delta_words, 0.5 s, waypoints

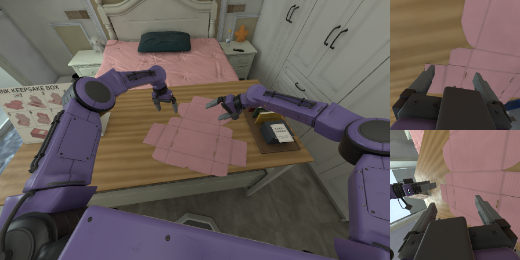R 100 509 492, -70 67 24, 68 73 -8, 94. L -157 569 569, 10 99 -3, 96 -11 -25, 94. Base. Head 10 53. Camera 681, 0 80 60, 100 0 0

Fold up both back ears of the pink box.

R right 123 down 60 near 21 tipnear 16 cw 3 tipright 39 L right 0 B500500500 E500500
